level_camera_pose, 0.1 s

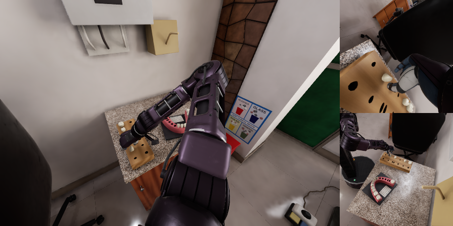R -190 462 321, -20 91 36, -85 2 -52, 20, tips 13 17 104, 13 62 106, 5 36 63, -9 33 56, -18 33 50. Base. Head -69 39. Camera 542, 0 63 78, 100 0 0
R452616330480591536415502448020t500500500i500500500m500500500r500500500l500500500 B500500500 E500500

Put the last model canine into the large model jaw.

R453620330480591536415502448019t500501500i500498500
